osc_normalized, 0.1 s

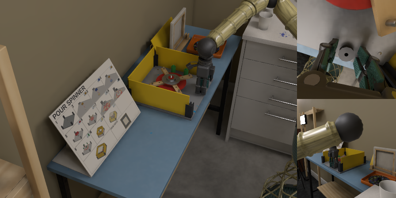R 652 -119 21, 0 0 -100, 5 -100 0, 48. Base. Camera 331 1327 1173, 30 -71 -64, -92 -38 -1

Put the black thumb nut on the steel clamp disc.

[0.000, 0.000, 0.000, 0.000, 0.000, 0.000, 0.84, 0.000, 0.000, 0.000]
